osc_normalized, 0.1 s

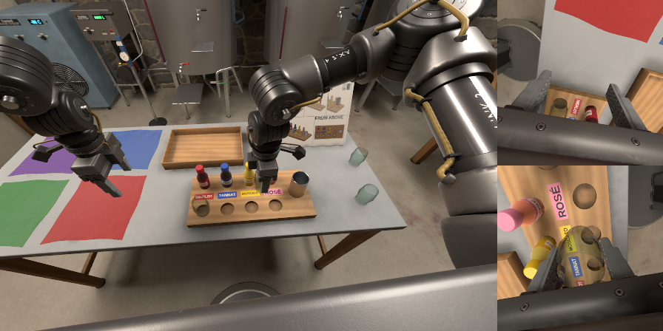R 438 -89 158, -1 0 -100, -100 1 1, 54. L 449 300 212, 0 0 -100, 100 0 0, 76. Base. Camera 126 -9 618, 63 -7 -77, -12 -99 0

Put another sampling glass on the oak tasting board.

[-0.014, 0.118, -0.049, 0.000, 0.000, 0.000, 0.10, 0.000, 0.000, 0.000, 0.000, 0.000, 0.000, -0.38, 0.000, 0.000, 0.000]
